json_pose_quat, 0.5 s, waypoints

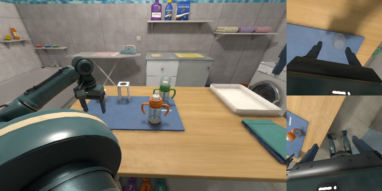R 416 -3 369, 0 0 -100, 0 -100 0, 110. L 197 535 100, 0 0 -100, -70 72 0, 76. Base. Head 49 31. Camera 88 68 432, 57 64 -51, 75 -66 0
{"right": {"position": [0.416, -0.003, 0.369], "rotation": [0.001, -1.000, 0.000, 0.000], "gripper": 0.110}, "left": {"position": [0.197, 0.535, 0.100], "rotation": [0.001, -0.376, 0.927, 0.001], "gripper": 0.076}, "base": [0.000, 0.000, 0.000], "head": [0.851, 0.540]}

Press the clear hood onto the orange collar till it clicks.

{"right": {"position": [0.417, -0.003, 0.368]}, "left": {"position": [0.179, 0.547, 0.089], "rotation": [-0.001, -0.388, 0.922, 0.005]}}
